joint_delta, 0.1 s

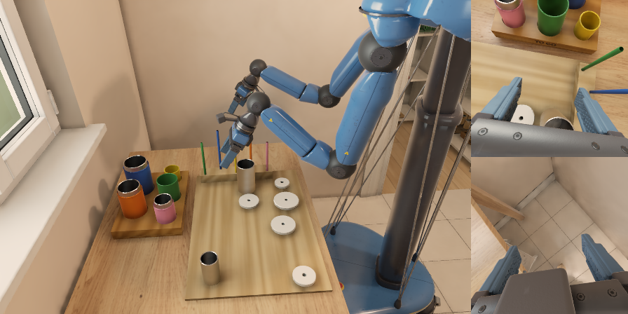R joints 0 21 93 0 -85 8, 659 -215 884, 49 0 -87, -12 -99 -6, 94. L joints 0 4 126 -12 -100 -162, 518 260 933, 49 21 -85, 39 -92 0, 80. Torso joints 644. Base. Camera 95 1162 1587, 33 -77 -55, -93 -36 -5

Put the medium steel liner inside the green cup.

R500500499500500500500 L454455546497493512500
